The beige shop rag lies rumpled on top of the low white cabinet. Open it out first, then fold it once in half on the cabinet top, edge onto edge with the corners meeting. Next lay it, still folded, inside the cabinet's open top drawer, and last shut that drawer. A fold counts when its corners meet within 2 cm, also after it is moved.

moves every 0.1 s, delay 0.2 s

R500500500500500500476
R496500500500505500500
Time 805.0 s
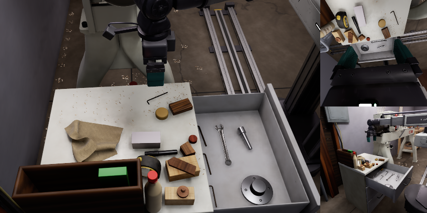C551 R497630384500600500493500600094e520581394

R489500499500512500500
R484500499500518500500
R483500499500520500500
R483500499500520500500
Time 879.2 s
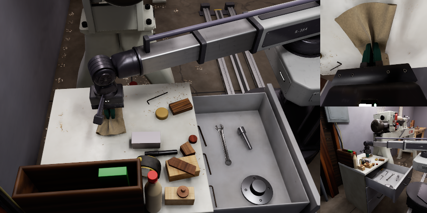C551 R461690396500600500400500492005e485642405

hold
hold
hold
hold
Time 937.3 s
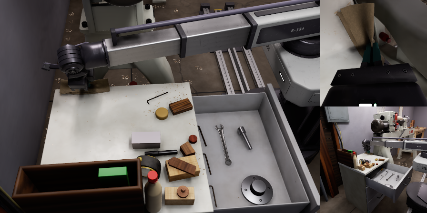C551 R436687426497592539499461592003e462642414

R501500491500499500500
R500500494
hold
hold
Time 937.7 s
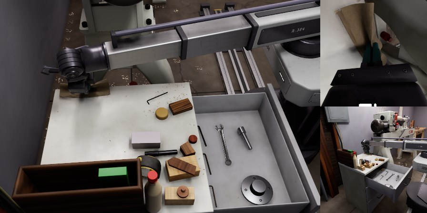C551 R437687423497592539497461592003e462642411

hold
hold
hold
hold
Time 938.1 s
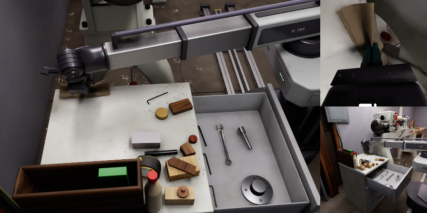C551 R437687422497592539497461592003e462642411

hold
hold
hold
hold
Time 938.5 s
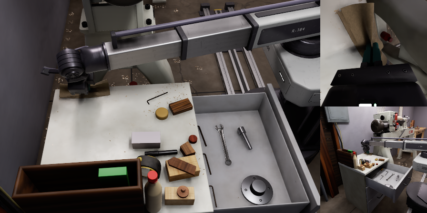C551 R437687422497592539497461592003e462642411

hold
R502501494500499499500
R503501488499499499500
R503501484498499499500
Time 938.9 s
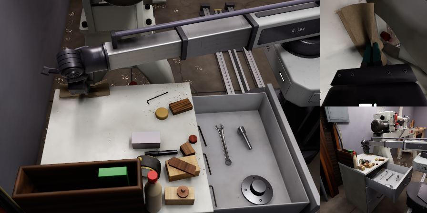C551 R437687422497592539497461592003e462642411

R502501484
R503501484498499500500
R503501484498499500500
R503501484497499499500
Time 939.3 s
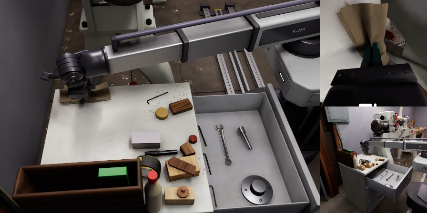C551 R438688416498593537495463593003e463642407

R502501484
R503501485498499499500
R503502486498499500500
R502502490
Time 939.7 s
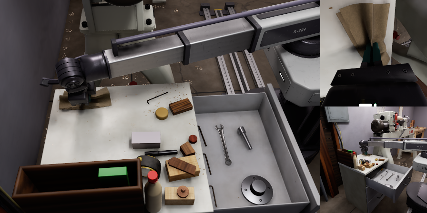C551 R439688410498594534494466594003e463642402

hold
hold
hold
hold
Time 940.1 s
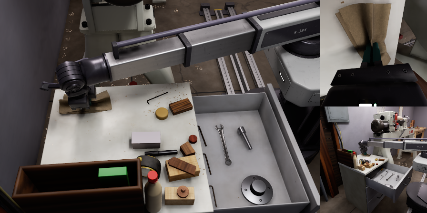C551 R439688407498595532493467594003e464642399

hold
hold
R500498500
R500496500
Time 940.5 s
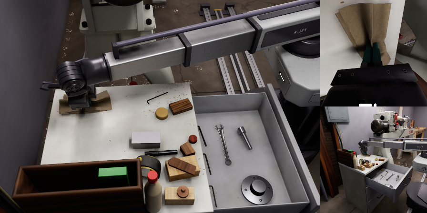C551 R439688407498595532493468594003e464642399

R500494500
hold
hold
hold
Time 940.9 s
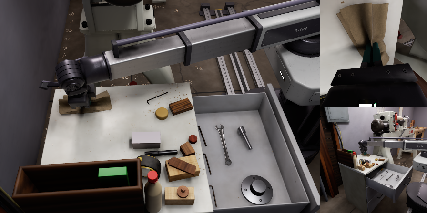C551 R439687407498595532493467594003e464641399

hold
hold
hold
R502502490496500500500
R504504479493500499500
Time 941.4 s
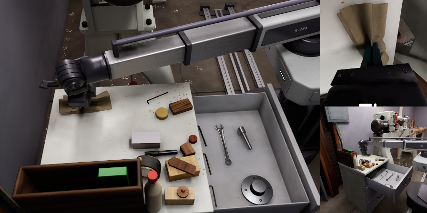C551 R439687407498595532493467594003e464641399

R505504472491500499500
R505504472490500499500
R505504472490500499500
R505503472490500499500
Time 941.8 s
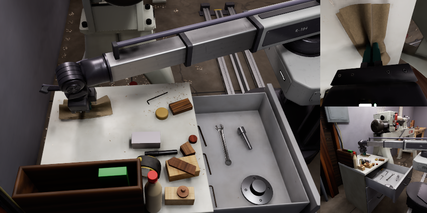C551 R441688400498597525493474596003e465641397

R505502472490501499500
R505502472490501500500
R505501472490500500500
R505501474490500499500
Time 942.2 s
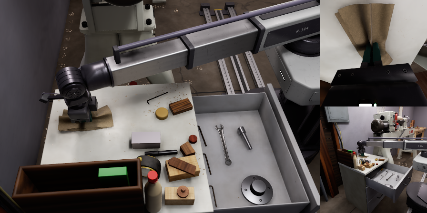C551 R443689389500599512493488599003e466641392

R504500482493500499500
hold
R500500499
hold
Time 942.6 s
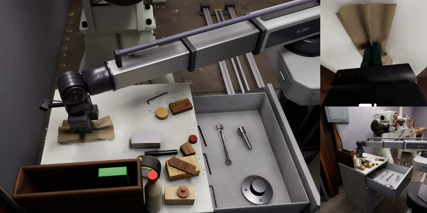C551 R444689379500600500493500600003e467641389

hold
hold
hold
hold
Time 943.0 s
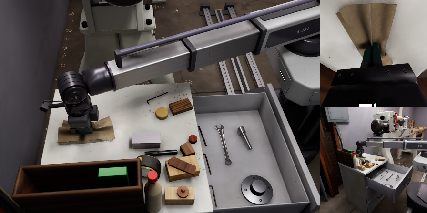C551 R444689379500600500493500600003e467641389

R500501500
R500502500
R500503500
hold
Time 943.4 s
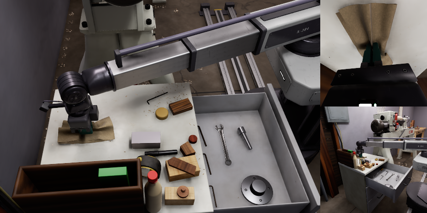C551 R444690379500600500493500600003e467641389

hold
hold
hold
hold
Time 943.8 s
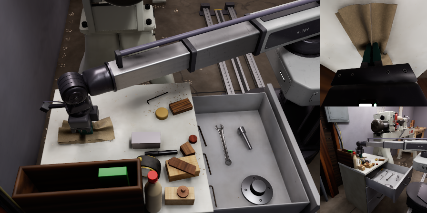C551 R444690379500600500493500600003e467641389

hold
hold
hold
hold
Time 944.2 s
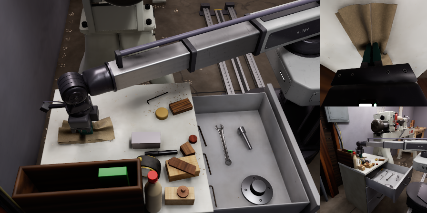C551 R444690379500600500493500600003e467642389

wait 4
R499501500500500500540
R499501500500500500540
R500501500500500500540
R500501500500500500540
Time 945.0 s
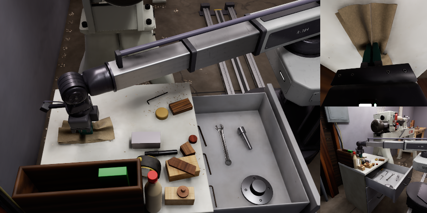C551 R444690379500600500493500600003e467642389

R500500500500500500540
R499500500500500500540
R500500500500500500540
R500500500500500500533
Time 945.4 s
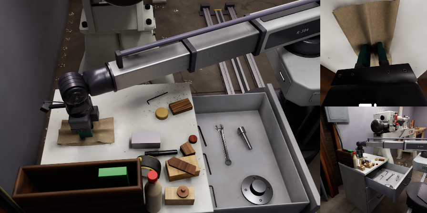C551 R444690379500600500493500600026e468642389

hold
hold
hold
hold
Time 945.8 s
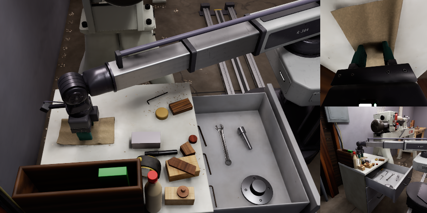C551 R444690379500600500493500600044e467642389

hold
hold
hold
hold
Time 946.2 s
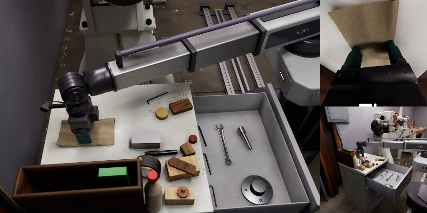C551 R444690379500600500493500600067e467642389

hold
R500499500
R500494500e499493499
R500485500e499485499
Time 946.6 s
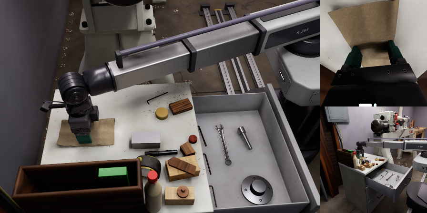C551 R444690379500600500493500600067e467642389

R500478500e499478499
R500477500e499477499
R500483500e499483499
R500492500
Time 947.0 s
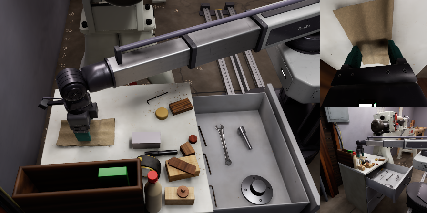C551 R444685379500600500493500600068e468637389

hold
hold
hold
R500499500500499500472
